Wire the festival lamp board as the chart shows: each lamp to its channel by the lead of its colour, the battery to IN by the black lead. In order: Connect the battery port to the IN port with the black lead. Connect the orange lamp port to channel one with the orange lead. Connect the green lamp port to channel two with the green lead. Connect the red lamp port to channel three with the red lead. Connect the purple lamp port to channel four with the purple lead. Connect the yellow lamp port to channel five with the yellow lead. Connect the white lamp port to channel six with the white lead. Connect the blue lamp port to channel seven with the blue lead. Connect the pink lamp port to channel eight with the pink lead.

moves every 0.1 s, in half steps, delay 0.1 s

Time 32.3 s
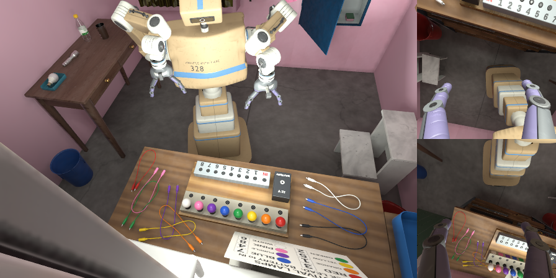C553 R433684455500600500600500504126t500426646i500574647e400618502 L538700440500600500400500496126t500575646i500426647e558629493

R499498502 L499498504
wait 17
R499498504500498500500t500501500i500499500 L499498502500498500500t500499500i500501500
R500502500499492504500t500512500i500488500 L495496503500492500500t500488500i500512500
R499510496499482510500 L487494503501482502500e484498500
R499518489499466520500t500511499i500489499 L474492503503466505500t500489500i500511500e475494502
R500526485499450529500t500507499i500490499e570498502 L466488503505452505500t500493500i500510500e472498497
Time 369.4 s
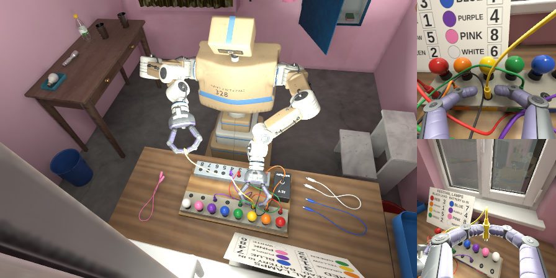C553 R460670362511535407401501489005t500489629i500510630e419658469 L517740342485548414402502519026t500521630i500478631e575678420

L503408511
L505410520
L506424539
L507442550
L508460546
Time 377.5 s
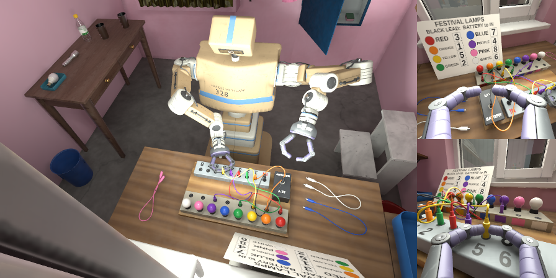C553 R488746383510501400400501490004t500489629i500510630e446693449 L555702368459555427412500548017t500517630i500484630e630670446

hold
Rt500515489i500476482
Rt500508495i500487492
Rt500499500i500499500
Rt500497500i500502500
R499498502t500496500i500504500
Rt500495500i500506500
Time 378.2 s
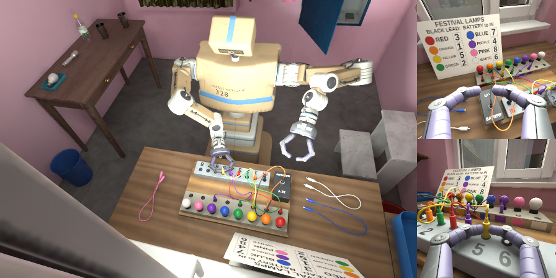C553 R488746384510501400400501490008t500487630i500511631e446693449 L555702368459554427412500548017t500517630i500484630e630670446

Rt500495500i500506500
Rt500498500i500504500
Ri500501500
hold
hold
R498498506502500501500
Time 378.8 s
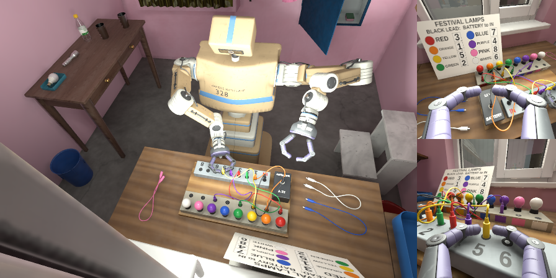C553 R488746383510501400400501490017t500483630i500517631e446693449 L555702368459555427412500548017t500517630i500484630e630670446

R497502510506500500500
R495500517518500501500
R495494528531500502500
R496486538536498504500
R499484541536498504500e446552502
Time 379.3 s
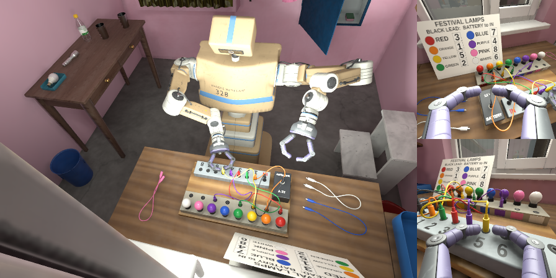C553 R488746387510516402400501491017t500483630i500517631e438694450 L555702368459554427412500548017t500517630i500484630e630670446

R499482541536498504500e508476500
R495476540536500504500e536404505
R491458541540504506500e521370522
R488440544546504506500e494372538
R488416536538502504500e486370554
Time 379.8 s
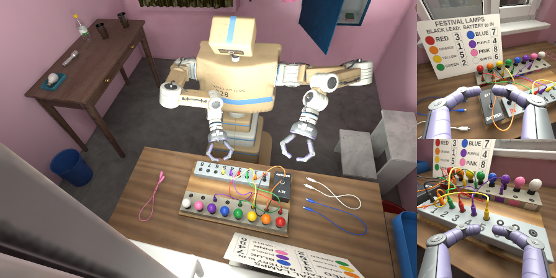C553 R486739398509552415400501490017t500483630i500517631e435677454 L555702368459554427412499548017t500517630i500484630e630670446

R488398522526502503500e486376567
R481398507510506503500e492396568
R474408497498508501500e496418561
R471436494492510500500e495450540
R475462493490508499500e497480518
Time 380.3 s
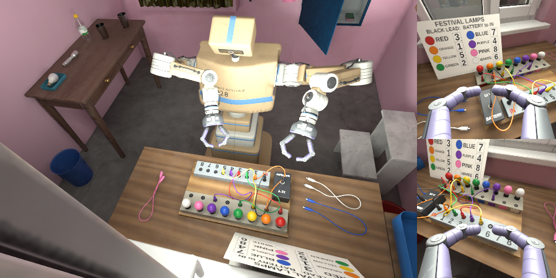C553 R481717400504558418400500495017t500483630i500517631e432653469 L555702368459554427412500548017t500517630i500484630e630670446

R485484496
hold
hold
hold
B503502505
B511508518
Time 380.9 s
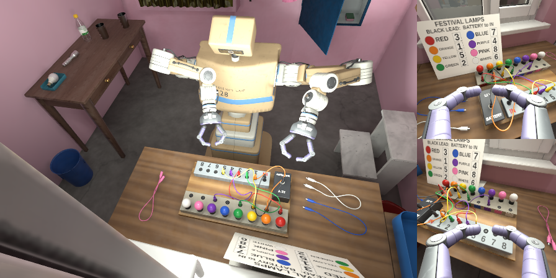C553 R480715399502556417400500497017t500483630i500517631e432652469 L555702368459555427412500548017t500517630i500484630e630670446

B521515536
B529522552
B534526562
B535527562
R500494506 B531523554
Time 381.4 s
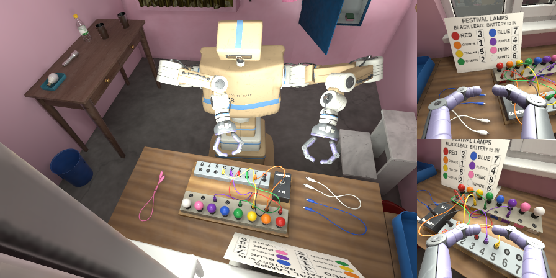C553 R501716383514556418401500484017t500483630i500517631e445653446 L580702362470555422407500536017t500517630i500484630e644670450

B523517539
B512508520
hold
hold
hold
